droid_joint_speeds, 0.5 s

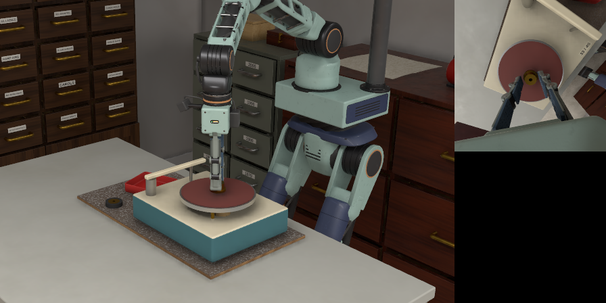R joints -3 58 35 62 -30 69 -97, 630 220 150, -1 1 -100, -75 -67 0, 41. Torso joints 384. Base. Camera 1704 1394 828, -64 -68 -36, -73 68 2

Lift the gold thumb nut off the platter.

[-0.17, -0.08, -0.37, 0.00, 0.33, -0.07, 1.92, 0.70, -0.002, 0.000, 0.000, 0.000]
